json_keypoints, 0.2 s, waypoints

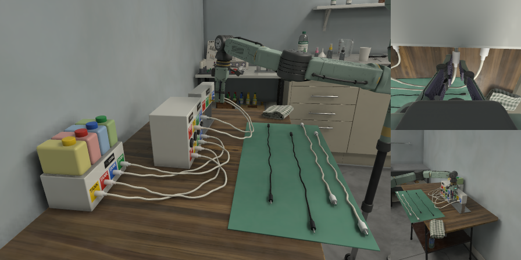R 766 -396 902, 8 -4 -100, -36 -93 1, 14. Base. Camera 988 793 1229, -8 -92 -37, -99 10 -4
{"arm": {"points": [756.2, -391.1, 1021.5, 772.3, -380.1, 901.8, 760.0, -412.3, 902.2]}, "base": [0.0, 0.0, 0.000]}

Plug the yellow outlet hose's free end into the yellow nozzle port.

{"arm": {"points": [783.4, -403.8, 1020.7, 798.6, -399.8, 901.3, 790.8, -418.8, 901.4]}, "base": [0.6, 0.3, 0.000]}
